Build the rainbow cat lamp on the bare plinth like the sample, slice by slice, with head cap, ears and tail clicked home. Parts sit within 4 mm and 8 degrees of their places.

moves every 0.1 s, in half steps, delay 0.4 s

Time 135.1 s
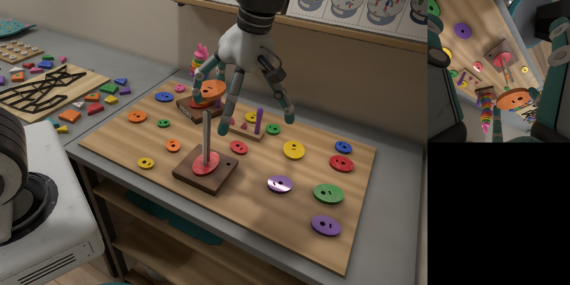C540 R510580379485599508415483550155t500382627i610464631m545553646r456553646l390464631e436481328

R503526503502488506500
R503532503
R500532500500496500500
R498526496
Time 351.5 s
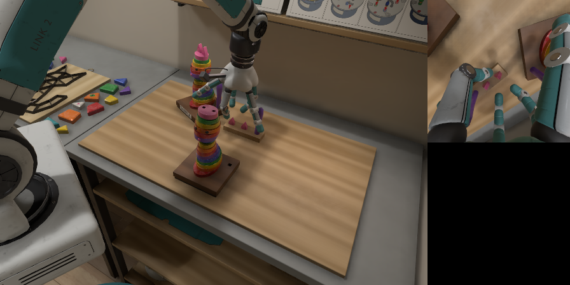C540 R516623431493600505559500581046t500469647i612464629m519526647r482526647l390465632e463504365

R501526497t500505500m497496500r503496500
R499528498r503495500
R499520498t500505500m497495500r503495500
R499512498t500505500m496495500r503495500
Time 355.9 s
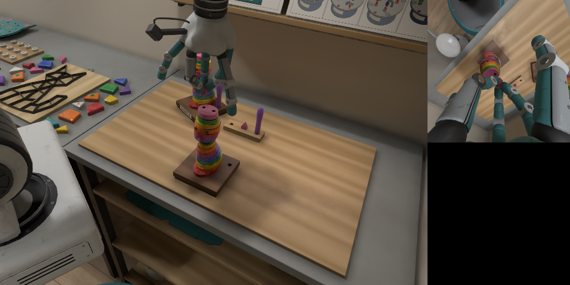C540 R495578387493600505559500581005t500489646i589471645m506508646r494508646l410471644e425480324

R504522494502474499500
R504522494502480499500
R501514497
R499510498
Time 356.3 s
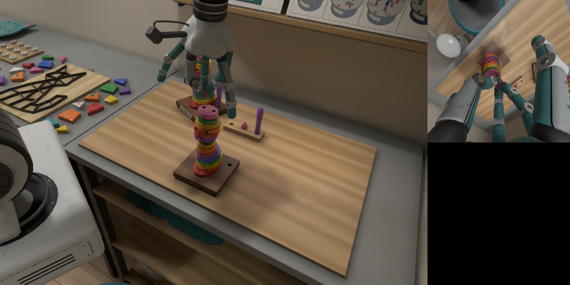C540 R495579386493600505558500582005t500489646i589471645m506508646r494508646l410471644e425480324

R499508498
R501508497
R501508497
Rm485476479r515476479l501500501
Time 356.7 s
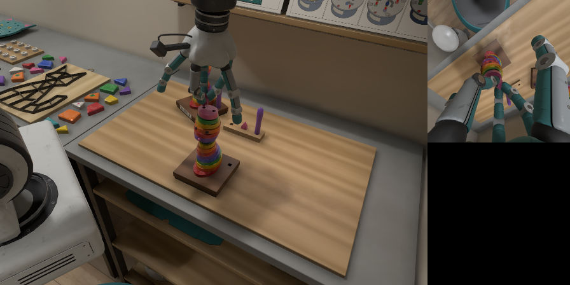C540 R496583386493600505548499588005t500489646i589471645m506508646r494508646l410471644e427480325

R498500496
hold
hold
R499500498
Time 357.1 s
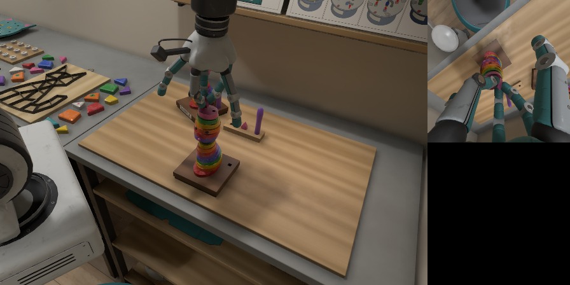C540 R496585386493600505548499588005t500489646i589471645m506508646r494508646l410471644e428480325

R499502498
R499504498
R500504496
hold
hold
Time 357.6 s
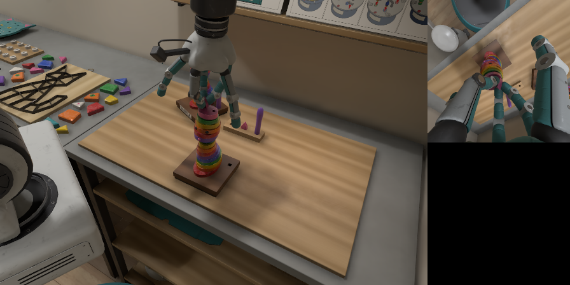C540 R496586386493600505548499588005t500489646i589471645m506508646r494508646l411471645e428480325

R499508498
R499514498
R499520498
R499526498
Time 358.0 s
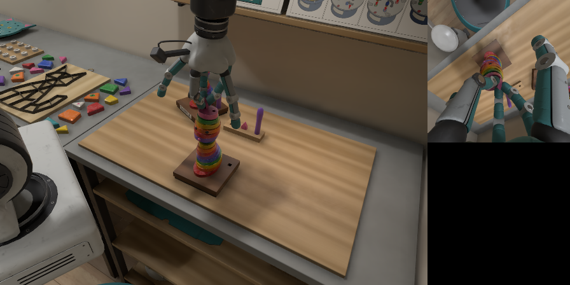C540 R496586386493600506548498588005t500489646i589471645m506508646r494508646l411471645e428480325

R498528496t500530476m484478479r516478479
hold
R499518498
R499508498
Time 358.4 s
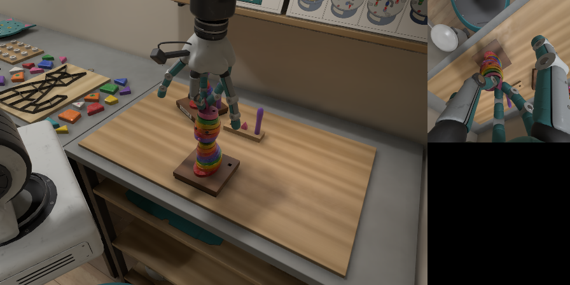C540 R496586386493600506548498588004t500489645i589471645m506508646r494508646l411471645e428480326

R499500498
R499494498
R499494498
hold
